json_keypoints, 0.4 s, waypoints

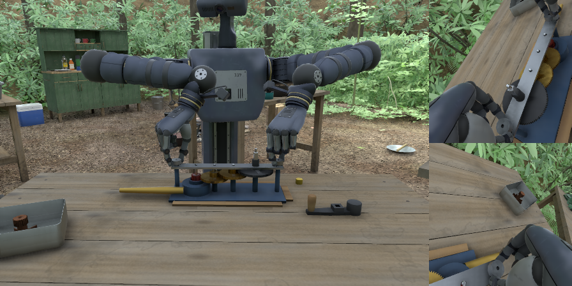R 516 -236 94, -1 -1 -100, 51 -86 0, 10, tips 13 29 124, 15 63 126, 7 45 63, -11 43 56, -22 42 51. L 572 19 97, 0 0 -100, -64 77 0, 10, tips 15 -29 124, 15 -64 125, 7 -45 63, -10 -43 56, -22 -42 51. Base. Camera 1306 -273 360, -95 17 -27, 18 98 -1
{"right": {"points": [517.0, -235.3, 214.4, 508.4, -223.3, 94.4, 523.4, -248.8, 94.4], "thumb": [12.6, 29.4, 123.7], "index": [15.1, 62.6, 125.7], "middle": [6.7, 45.3, 62.9], "ring": [-10.6, 42.8, 56.1], "little": [-22.0, 41.9, 51.1]}, "left": {"points": [572.1, 18.5, 216.9, 561.9, 30.3, 96.9, 581.1, 7.0, 96.8], "thumb": [14.8, -29.3, 124.1], "index": [15.4, -63.9, 125.3], "middle": [6.6, -45.1, 63.0], "ring": [-9.8, -43.1, 56.3], "little": [-21.9, -41.9, 51.4]}, "base": [0.0, 0.0, 0.000]}

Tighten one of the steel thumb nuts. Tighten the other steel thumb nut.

{"right": {"points": [518.4, -233.3, 215.1, 513.2, -224.8, 95.1, 523.4, -242.0, 95.1], "thumb": [19.5, 45.3, 118.9], "index": [17.6, 45.8, 120.2], "middle": [6.7, 45.4, 62.8], "ring": [-10.8, 43.1, 55.7], "little": [-21.4, 41.4, 51.4]}, "left": {"points": [571.7, 17.5, 216.7, 564.9, 25.4, 96.8, 577.5, 9.9, 96.7], "thumb": [16.2, -42.1, 120.9], "index": [17.1, -52.8, 122.0], "middle": [6.6, -45.2, 63.0], "ring": [-9.9, -43.3, 56.1], "little": [-21.6, -41.9, 51.4]}, "base": [0.1, 0.0, 0.000]}
